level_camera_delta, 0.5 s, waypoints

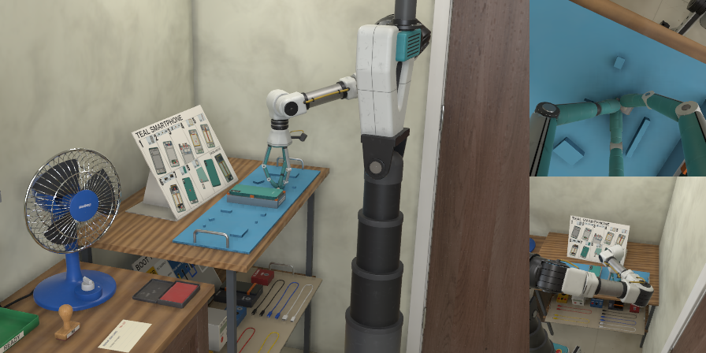R 53 788 2240, 0 100 0, -44 0 -90, 3, tips 0 -3 198, 10 4 200, -9 3 200. Base. Camera 809, 0 32 95, 100 -1 0

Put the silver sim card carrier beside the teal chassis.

R501481496500503500497t500502499i491497497m508498497 B500500500
